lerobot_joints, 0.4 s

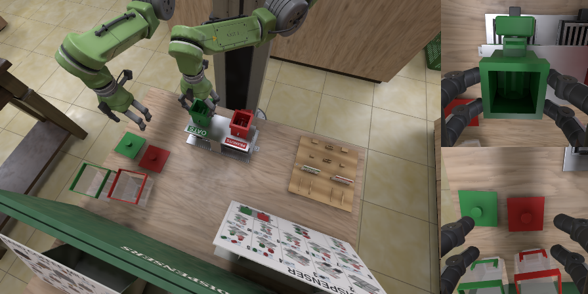R joints 0 -21 76 52 51 -135 -39, 482 -198 1003, 0 1 -100, 1 100 1, 80, tips 18 -48 146, 18 48 146, -18 48 146, -18 -48 147. L joints -38 -38 79 62 47 -130 -6, 350 -10 975, 0 1 -100, 1 100 1, 59, tips 18 37 146, 18 -38 146, -18 -38 146, -18 37 146. Torso joints 841. Base. Camera 712 217 1575, -37 -17 -91, -34 94 -4
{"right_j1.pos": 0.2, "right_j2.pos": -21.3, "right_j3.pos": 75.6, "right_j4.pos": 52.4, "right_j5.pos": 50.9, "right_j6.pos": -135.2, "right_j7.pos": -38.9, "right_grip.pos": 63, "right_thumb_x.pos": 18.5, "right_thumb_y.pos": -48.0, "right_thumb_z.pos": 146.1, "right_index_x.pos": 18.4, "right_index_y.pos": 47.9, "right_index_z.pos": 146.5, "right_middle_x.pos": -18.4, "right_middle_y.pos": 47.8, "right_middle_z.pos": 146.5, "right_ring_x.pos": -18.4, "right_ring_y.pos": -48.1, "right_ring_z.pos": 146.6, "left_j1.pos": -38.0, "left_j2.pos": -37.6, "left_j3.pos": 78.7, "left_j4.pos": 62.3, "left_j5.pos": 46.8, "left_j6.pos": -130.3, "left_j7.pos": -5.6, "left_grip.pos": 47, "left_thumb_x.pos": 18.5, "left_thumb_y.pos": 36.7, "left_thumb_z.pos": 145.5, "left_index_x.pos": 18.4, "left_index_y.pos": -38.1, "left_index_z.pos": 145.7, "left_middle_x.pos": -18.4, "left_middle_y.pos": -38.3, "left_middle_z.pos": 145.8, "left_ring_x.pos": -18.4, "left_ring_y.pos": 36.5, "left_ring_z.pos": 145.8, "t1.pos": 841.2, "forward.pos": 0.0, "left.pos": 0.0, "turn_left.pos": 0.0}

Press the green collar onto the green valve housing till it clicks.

{"right_j1.pos": 3.0, "right_j2.pos": -10.7, "right_j3.pos": 66.6, "right_j4.pos": 50.8, "right_j5.pos": 45.9, "right_j6.pos": -127.0, "right_j7.pos": -48.4, "right_grip.pos": 85, "right_thumb_x.pos": 18.5, "right_thumb_y.pos": -63.4, "right_thumb_z.pos": 146.6, "right_index_x.pos": 18.4, "right_index_y.pos": 64.0, "right_index_z.pos": 146.5, "right_middle_x.pos": -18.4, "right_middle_y.pos": 63.9, "right_middle_z.pos": 146.5, "right_ring_x.pos": -18.4, "right_ring_y.pos": -64.2, "right_ring_z.pos": 146.6, "left_j1.pos": -37.9, "left_j2.pos": -37.4, "left_j3.pos": 78.3, "left_j4.pos": 62.2, "left_j5.pos": 46.5, "left_j6.pos": -129.9, "left_j7.pos": -5.9, "left_grip.pos": 45, "left_thumb_x.pos": 18.5, "left_thumb_y.pos": 37.9, "left_thumb_z.pos": 145.6, "left_index_x.pos": 18.4, "left_index_y.pos": -38.9, "left_index_z.pos": 146.4, "left_middle_x.pos": -18.4, "left_middle_y.pos": -39.1, "left_middle_z.pos": 146.4, "left_ring_x.pos": -18.4, "left_ring_y.pos": 37.3, "left_ring_z.pos": 146.4, "t1.pos": 841.3, "forward.pos": 0.0, "left.pos": 0.2, "turn_left.pos": 0.0}
